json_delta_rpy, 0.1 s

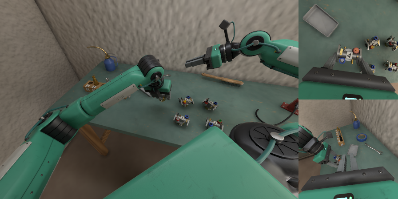R 425 -420 253, 70 50 -51, 57 -82 -2, 13. L 434 -294 107, 12 -38 -92, -76 -63 15, 69. Camera 122 -44 502, 59 -34 -73, -50 -86 0

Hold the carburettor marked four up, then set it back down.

{"right": {"position": {"x": 8.7, "y": 17.3, "z": -6.8}, "rotation": {"roll": 0.0, "pitch": 0.7, "yaw": 3.2}}, "left": {"position": {"x": 8.3, "y": 3.6, "z": 11.4}, "rotation": {"roll": -1.2, "pitch": 2.3, "yaw": 2.1}, "grip": 0.54}}
